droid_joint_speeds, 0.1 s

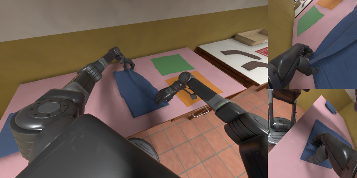R joints 70 8 -83 59 107 -82 -93, 437 30 844, 1 0 -100, -75 66 -1, 52, tips 15 13 125, 21 80 125, 4 80 126, -13 81 122, -28 83 109. L joints 59 41 -45 36 88 -60 -56, 611 436 844, 0 0 -100, -83 56 0, 53, tips 15 -13 124, 21 -81 125, 4 -81 125, -12 -80 122, -28 -83 110. Torso joints 327. Base. Head 32 52. Camera 67 42 1411, 51 32 -79, 52 -85 -1

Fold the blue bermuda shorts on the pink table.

[0.01, 0.00, 0.01, -0.06, 0.01, -0.03, -0.06, 0.46, 0.000, 0.000, 0.000, 0.000, 0.000, 0.000, 0.000, 0.000, 0.000, 0.000, 0.000, 0.000, 0.000, 0.000, 0.000, 0.05, -0.07, -0.01, -0.11, -0.01, 0.00, -0.04, 0.45, 0.000, 0.000, 0.000, 0.000, 0.000, 0.000, 0.000, 0.000, 0.000, 0.000, 0.000, 0.000, 0.000, 0.000, 0.000, 0.000, 0.000, 0.000, 0.00, 0.00, 0.00]
